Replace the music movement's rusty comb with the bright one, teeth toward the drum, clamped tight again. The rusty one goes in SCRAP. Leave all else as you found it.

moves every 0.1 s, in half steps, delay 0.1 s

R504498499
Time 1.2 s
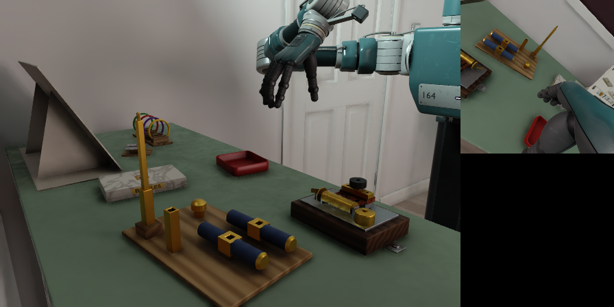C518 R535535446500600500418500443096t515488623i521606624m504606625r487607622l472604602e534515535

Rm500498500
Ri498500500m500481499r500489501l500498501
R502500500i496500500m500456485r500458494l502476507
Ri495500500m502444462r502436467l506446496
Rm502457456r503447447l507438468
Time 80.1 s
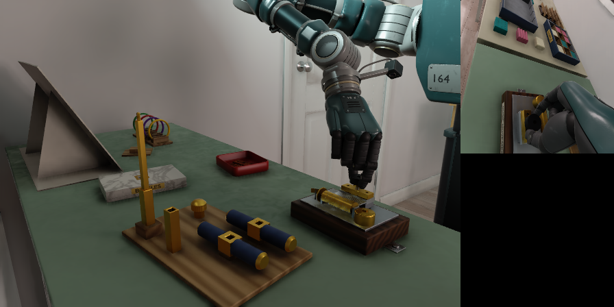C518 R553560392500600500505500400012t515528624i516564625m506545562r490542556l478542551e517475482

hold
R504506501502522500500
R504506501502550500500
R504506503500580500500
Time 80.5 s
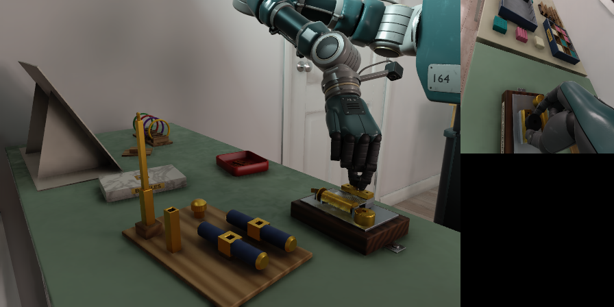C518 R553561392500600500501500400011t515528624i516564625m506545562r490542556l478542551e517476482

R504506503500600500500t504518495r500501500e490536436
R506504501500612500500
R508504501500614500500
R508504501500614500500
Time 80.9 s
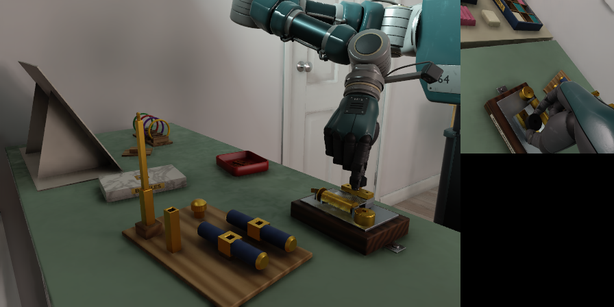C518 R553561392501600500441500419011t514528624i516564625m507545562r490543556l478542551e515483471

R508504501502614500500e522522380
R510504502502614500500e535494384
R510504502502614500500e543470398
R510504502502614500500e542468416
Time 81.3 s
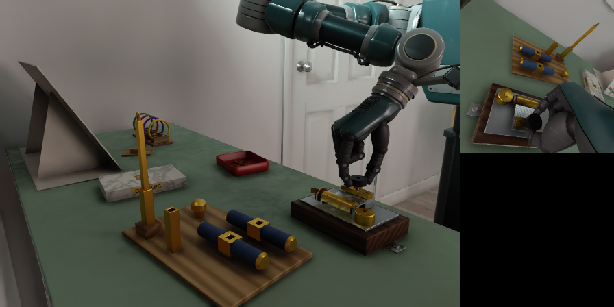C518 R553561392501600499401501485011t514529624i515565625m506545562r490543556l478542551e519486447

R510504500502616500500e535480435
R508504499500616500500e530480452
R508504499500614498500e519496469
R508502499500614498500
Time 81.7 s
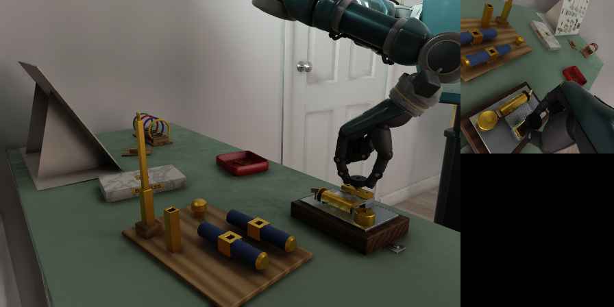C518 R553561392500600500420500560010t516530624i515566625m506545562r490543556l478542551e527480434

R506504499500614498500
R507504497500614498500
R507502497500614498500
R506502499500614498500
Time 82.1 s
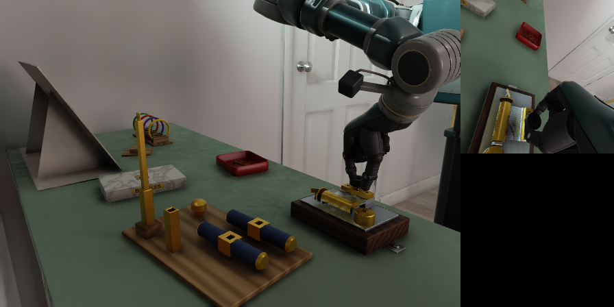C518 R553561392499600500487500599011t517529624i516565625m506545562r490543556l478542551e526484433

R504502499498614498500e474514546
R504502499498616498500
R504502499498616498500e468518574
R504502499500614498500t499518495
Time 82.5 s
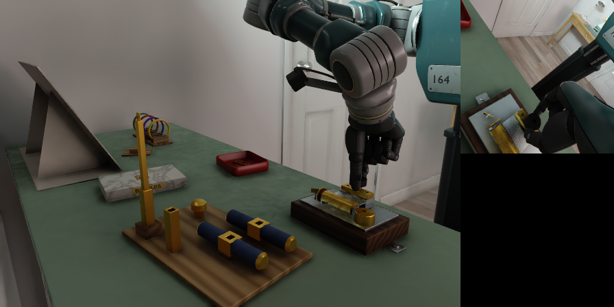C518 R553561392500600500561500579011t518528624i516564625m507545562r490543556l478542551e521486442

R502502498500614498500
R502502498500614498500
R502502498498616500500
R500502498498616500500
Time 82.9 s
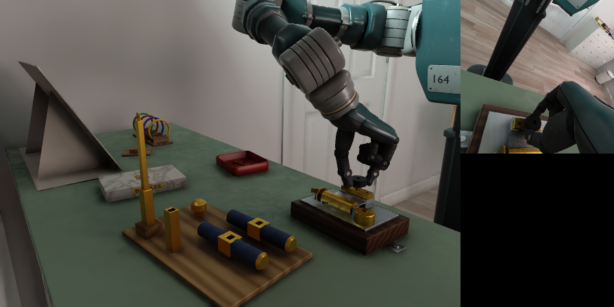C518 R553561392500600501599500512012t515527624i516563625m507545562r490543556l478542551e516488460

R500502500498612500500
R500502500498598498500
R502502498498576498500t502515496i501487496
R502502498498536498500t501505499i500496499
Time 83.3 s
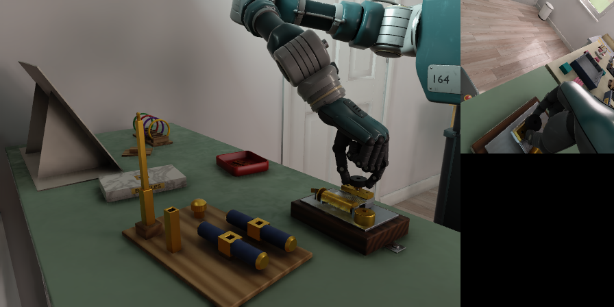C518 R553561392500600500581500441011t514528624i516564625m507545562r490543556l478542551e516481476

R502504498500496500500t501500500i500501500
R502504498500454500500t501499500i501501500
R504504499500422502500t500498500i500502500
R506502499500398500500t499498500i500502500
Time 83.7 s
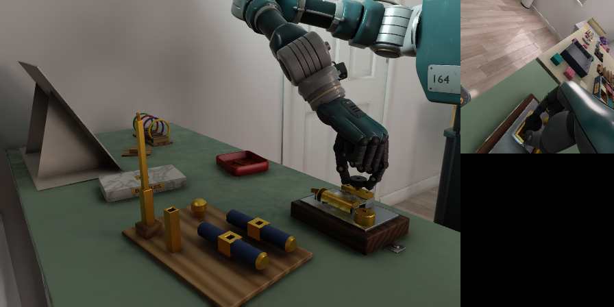C518 R553561392500600500579500438014t515526624i515566625m507545562r490543556l478542551e516481477

R506498499500386500500t499495500i500505500m500500502r500499501l500499501
R508498499500382500500t500495500i500506500m500499506r500500503l500500503e508522402
R506498499500382500500m500498507r500499505l500499504e517510397
R506500501502382502500m500499507r500497505l501497504
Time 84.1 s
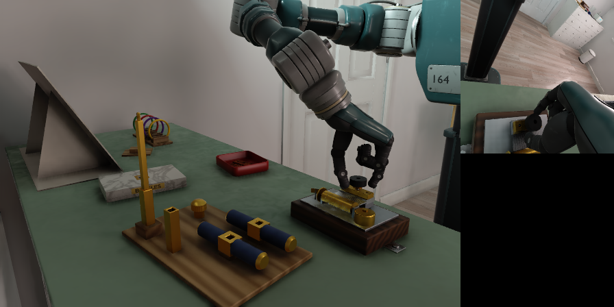C518 R553562392500600499600500509020t514522624i515570625m507544564r490542557l478541552e515489461

R506500501502382502500m500500506r500498505l501498505
R504500501500380502500r500500503l500500503
R504500501500380502500m500500503r500501503l500501503e532488426
R502500502502382502500r500500502l501500502
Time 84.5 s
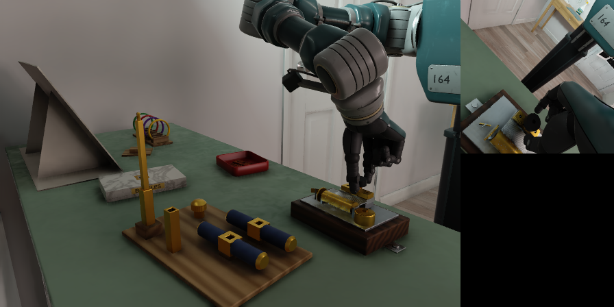C518 R554562392501600499560500580023t514520624i515573625m507543573r490541563l478539558e520490443

R502498502501382504500l501500501
R502500500500382502500r500499501l501499501
R502500500500382502500
R502500500500382502500r500500501e511470492
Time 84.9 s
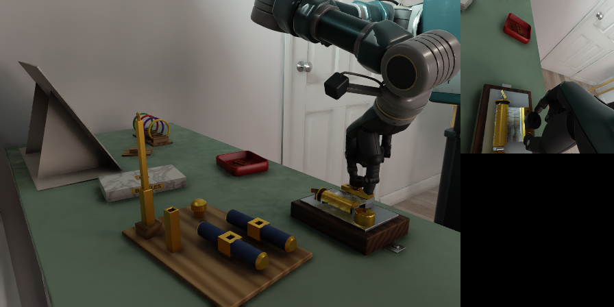C518 R554562392501600500481500598023t514520624i515573625m507543574r490541565l479540559e525486434

R502498500500382502500
R502498500502382502500
R500500500502382500500
R500500500500382500500e486464550
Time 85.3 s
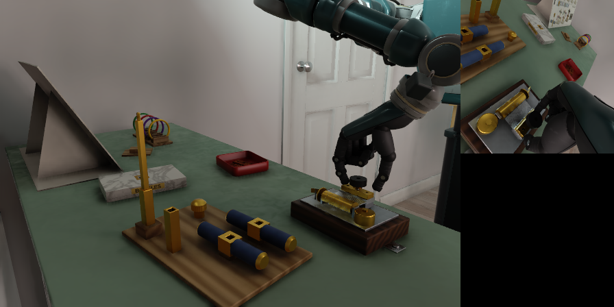C518 R553561392500600500415500552023t514520624i515573625m507543574r490540566l479539560e527480434

R500500500500382500500
R500498500500382502500
R500498498500382502500
R500498498500382500500e477480616
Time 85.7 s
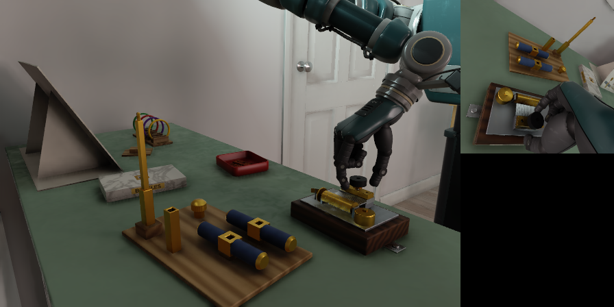C518 R553562392501600500404501472023t514520624i515573625m507543574r490540566l479539560e523474447

R500500498500382500500
R500500498500382500500
R500498500498386500500t501503500i500498500e505476590
R500498498498408500500t501509500i500493500e509472556
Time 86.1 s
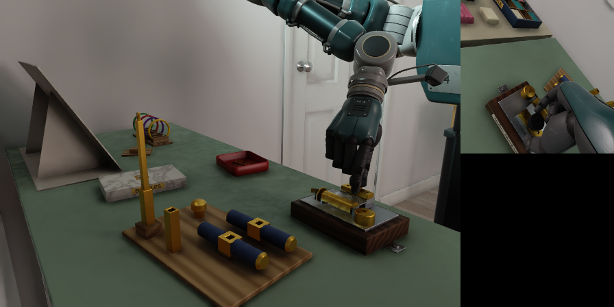C518 R554562392500600501456501410023t514520624i515573625m507543574r490540566l479539560e519470469

R501496496498434500500t501503500i500496500e507480530
R499498496498466500500t500506499i500495499m500500499r500500499l500500499
R498498498498488500500t500501500i500499500m500501500r500499500l500500499
Rt500501500i500497500l500501500
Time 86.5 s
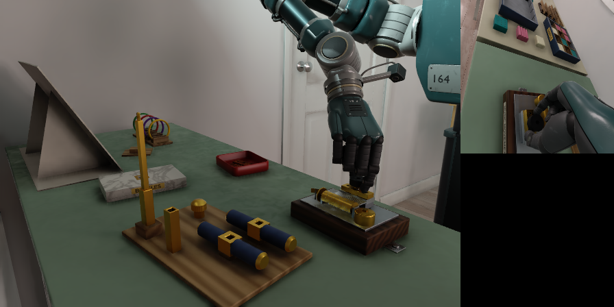C518 R553561392500600500505500400015t515525624i515568625m507543574r490540566l479539560e521466477

Rt500498500r500500501
R502500498502504500500i500496500
R504502499502524500500t500505499i500497499r500501500e481544515
R504502501500548498500t500512498i501492498m500500497r500500497l500500498
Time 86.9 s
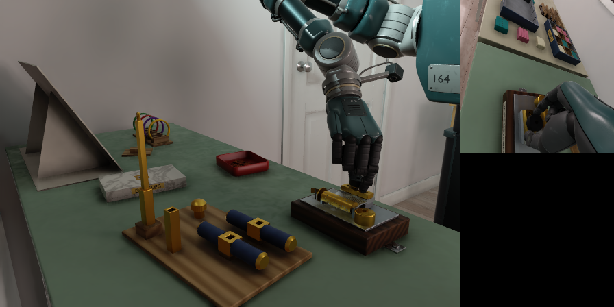C518 R553561392500600500505500400015t515525624i515566625m507544574r490540566l479540560e521466477

R501502504500578498500t501513497i501491497
R502500500500600500500t501511498i501488497m500500497r500500497l501500497
R504500499500610502500t501507498i501489497m500500497r500500497e498528402
R504500499500614502500t501509498i502487496m500500497r500500497l501501498
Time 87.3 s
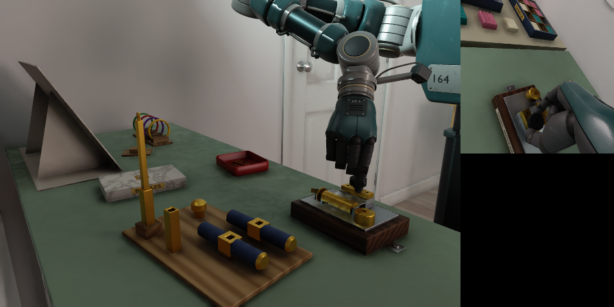C518 R553562392501600500458501409011t515529624i515566625m507544571r490540564l479540558e516478474

R504500501502614500500t502511497i502486496m500500497r500500497l500500498
R506500501502614500500t502513496i502484495m500500497r500500497l500500498e528506381
R506500501502612500500t503515496i502483495m500500497l500500498e534498394
R506500501502614500500m500500497r500501497l500501498e535504409
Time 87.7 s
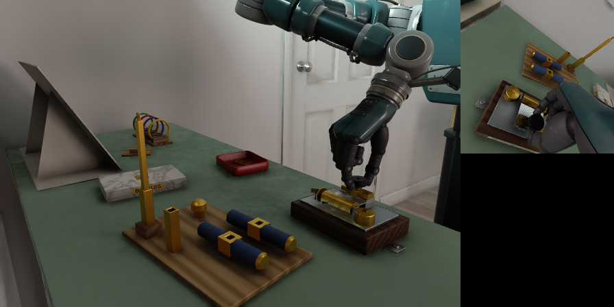C518 R553562392501600499406501467011t515529624i516566625m507544567r490540560l479540555e519481451

R508500503502614500500m500500497l500501498e528512430
R508500503502614500500l500501498e528500444
R508500501502614498500e516516462
R506498501500614498500t500513496m500501499r500501499l500501498e503530482
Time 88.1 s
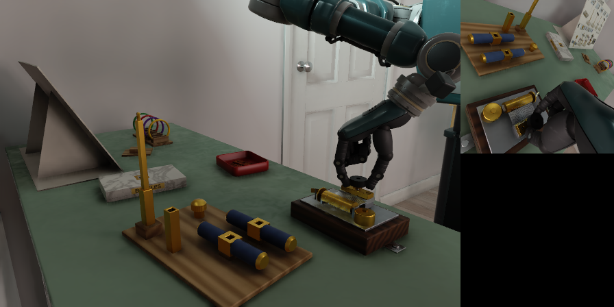C518 R553562392500600499410500544010t517530624i515566625m507544564r490541558l478541552e525482435

R506500501501614496500
R508500501500614498500t499513496i503481494
R508500499500614498500r499501499
R506498499500614498500
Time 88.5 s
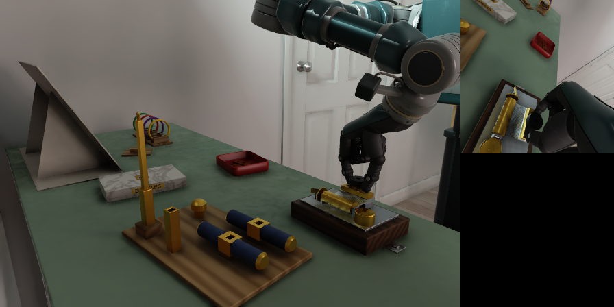C518 R553562392499600500468500595011t517529624i516565625m507545563r490542557l478542551e525488433

R506498499498614498500
R506498499498614498500t499516495i501484494r500501500
R505498497498614498500
R505498497498614498500t499518495i501486495e472506574
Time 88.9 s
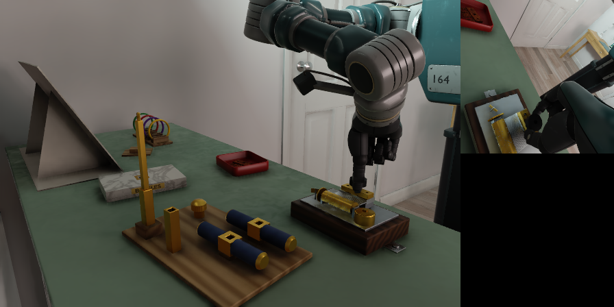C518 R553562392499600500544500590012t517527624i517563625m507545563r490542556l478542551e521493441

R505498497498614498500
R505498497498614498500
R503498496498616498500
R502498498498616500500e487484601
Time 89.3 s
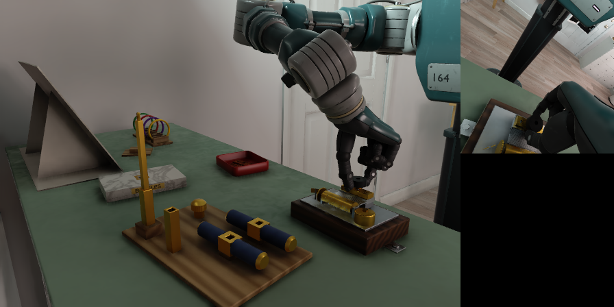C518 R553562392500600501595500532012t515526624i516563624m507545563r490543556l478542551e516494456

R502498498498614500500
R500498498498610500500t503513497i501492498
R501496496498596500500t503508498i500497499r500500499
R500496498498576500500t502506499i500497499
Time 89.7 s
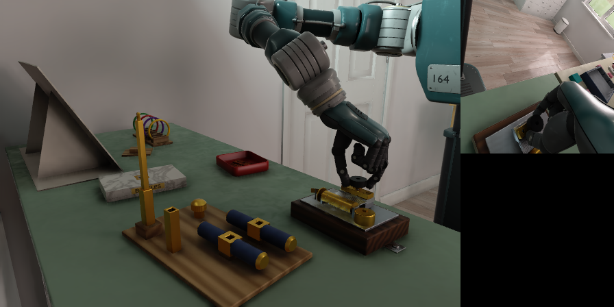C518 R553562392500600501589501455012t513527624i516564625m507545563r490543556l478542551e514489475

R502498498498536500500t500502500i500498500r500500499
R502500498498494500500t499499500i501499500r500500501
R502500498500452500500t499498500
R502500498502422500500i500501499
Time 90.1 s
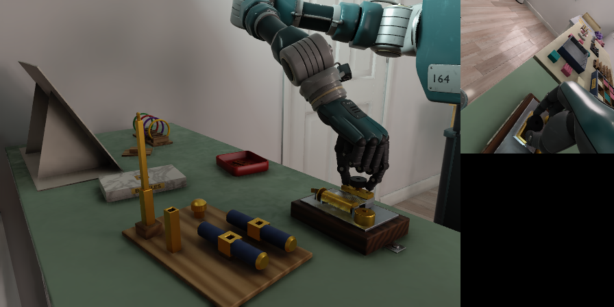C518 R553562392500600500572500431014t514526624i516565625m507545563r490543556l478542550e515485480

R504500499502400500500t499498500i500501500
R506500499500388500500t500495500i500504500m500499502r500500501l500499501
R506500499500382500500t501496500i500506500m500499505r500499502l501497503
R506500499500380500500i499505500m500498507r500497504l500498504e518504393
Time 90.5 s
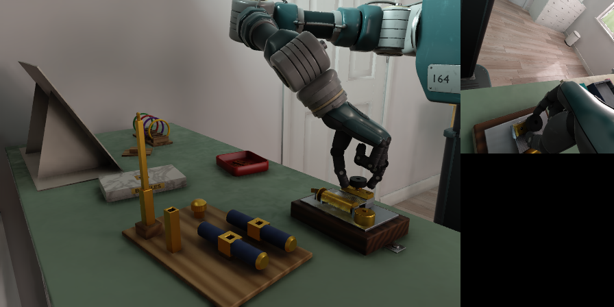C518 R553562392500600500599500488017t513523624i516567625m507545563r490543557l478542551e514493468

R504500501500380502500i499503500m500499507r500498506l501498506
R504498501502380502500m499500506r500499504
R502498500502382502500t501499500i500501500r500500502l501500504
R502500500502382502500m500500503r500500502l500500502
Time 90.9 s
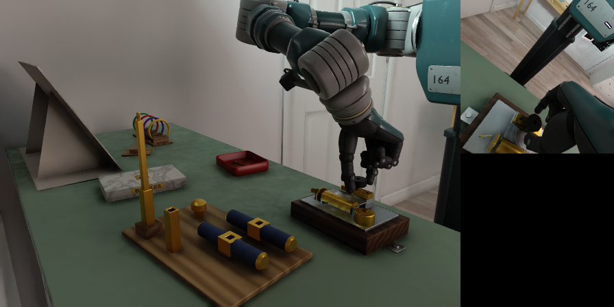C518 R553562392501600499575500566022t514521624i515572625m507543571r490540562l479539557e518493448

R502500500500382502500r500500502l500500502
R504500499500380502500m500500501r500500502e533456445
R504500499499382504500r500500502
R502500500499382504500e522454475
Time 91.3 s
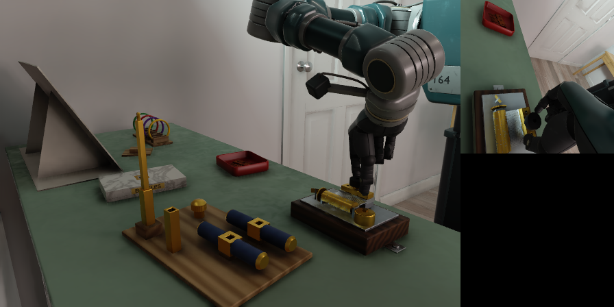C518 R553562392501600500502500600023t515520624i515573625m506543574r490540564l478539559e524490435

R502500502500382502500
R500500500500382502500
R500500500502382500500
R500500500502382500500
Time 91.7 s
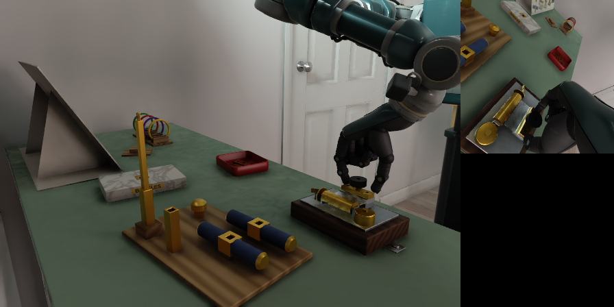C518 R553562392500600499427500569023t515520624i515573625m506543574r490540566l478539559e527482433

R502500500500382500500
R502498500500382502500
R502498500500382502500
R500498498500382500500
